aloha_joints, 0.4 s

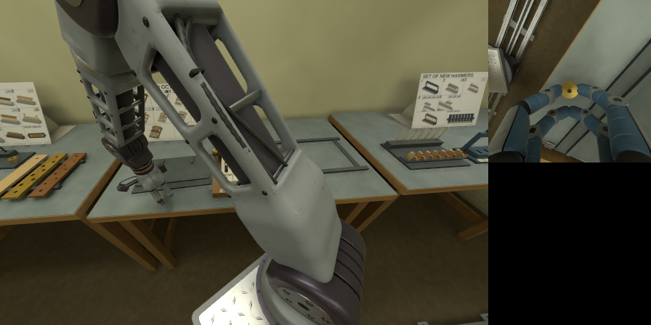R joints -22 33 113 -6 35 21, 760 177 38, 0 -7 -100, 99 12 0, 19, tips 18 -17 146, 18 18 146, -18 4 142, -18 -6 142. Torso joints 385. Base. Head -35 43. Camera 289 142 542, 60 -42 -68, -58 -82 0
[-0.392, 0.574, 1.977, -0.113, 0.617, 0.361, 0.15, 0.018, -0.017, 0.146, 0.018, 0.018, 0.146, -0.018, 0.004, 0.142, -0.018, -0.006, 0.142, 0.385, 0.000, 0.000, 0.000, -0.614, 0.742]

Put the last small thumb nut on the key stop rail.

[-0.218, 0.450, 2.091, -0.118, 0.584, -0.256, 0.04, 0.018, 0.001, 0.138, 0.018, -0.008, 0.135, -0.018, -0.007, 0.136, -0.018, 0.005, 0.136, 0.385, 0.000, 0.000, 0.000, -0.614, 0.742]
